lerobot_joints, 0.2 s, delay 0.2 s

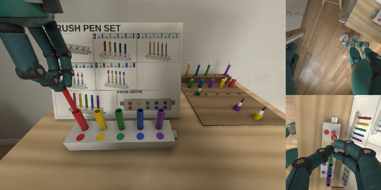R joints 88 26 -65 96 83 -95 99, 406 39 183, 3 3 -100, 97 -23 2, 0, tips 0 -7 145, 12 9 147, -12 6 146. L joints 5 129 23 107 -47 94 -60, 313 358 418, 0 -1 -100, 1 -100 1, 126, tips 0 75 145, 12 -74 147, -12 -74 147. Torso joints 486. Base. Head -24 37. Camera 188 -35 278, 73 -33 -60, -41 -91 0
{"right_j1.pos": 87.7, "right_j2.pos": 26.4, "right_j3.pos": -65.3, "right_j4.pos": 95.7, "right_j5.pos": 82.5, "right_j6.pos": -94.8, "right_j7.pos": 98.8, "right_grip.pos": 0, "right_thumb_x.pos": 0.0, "right_thumb_y.pos": -6.7, "right_thumb_z.pos": 145.1, "right_index_x.pos": 11.5, "right_index_y.pos": 8.7, "right_index_z.pos": 146.5, "right_middle_x.pos": -11.5, "right_middle_y.pos": 5.7, "right_middle_z.pos": 145.9, "left_j1.pos": 5.4, "left_j2.pos": 129.1, "left_j3.pos": 22.9, "left_j4.pos": 107.4, "left_j5.pos": -46.7, "left_j6.pos": 93.8, "left_j7.pos": -60.3, "left_grip.pos": 100, "left_thumb_x.pos": 0.0, "left_thumb_y.pos": 75.1, "left_thumb_z.pos": 145.5, "left_index_x.pos": 11.5, "left_index_y.pos": -74.1, "left_index_z.pos": 146.5, "left_middle_x.pos": -11.5, "left_middle_y.pos": -74.1, "left_middle_z.pos": 146.5, "t1.pos": 486.1, "forward.pos": 0.0, "left.pos": 0.0, "turn_left.pos": 0.0, "pan.pos": -24.0, "tilt.pos": 36.6}

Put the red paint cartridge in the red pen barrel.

{"right_j1.pos": 83.9, "right_j2.pos": 25.4, "right_j3.pos": -69.7, "right_j4.pos": 94.8, "right_j5.pos": 78.2, "right_j6.pos": -90.1, "right_j7.pos": 98.2, "right_grip.pos": 0, "right_thumb_x.pos": 0.0, "right_thumb_y.pos": -4.6, "right_thumb_z.pos": 144.2, "right_index_x.pos": 11.5, "right_index_y.pos": 7.2, "right_index_z.pos": 145.2, "right_middle_x.pos": -11.5, "right_middle_y.pos": 4.9, "right_middle_z.pos": 145.4, "left_j1.pos": 5.5, "left_j2.pos": 129.1, "left_j3.pos": 22.9, "left_j4.pos": 107.4, "left_j5.pos": -46.7, "left_j6.pos": 93.9, "left_j7.pos": -60.2, "left_grip.pos": 100, "left_thumb_x.pos": 0.0, "left_thumb_y.pos": 75.1, "left_thumb_z.pos": 145.5, "left_index_x.pos": 11.5, "left_index_y.pos": -74.1, "left_index_z.pos": 146.5, "left_middle_x.pos": -11.5, "left_middle_y.pos": -74.1, "left_middle_z.pos": 146.5, "t1.pos": 486.0, "forward.pos": -0.1, "left.pos": -0.2, "turn_left.pos": 0.0, "pan.pos": -24.0, "tilt.pos": 36.6}
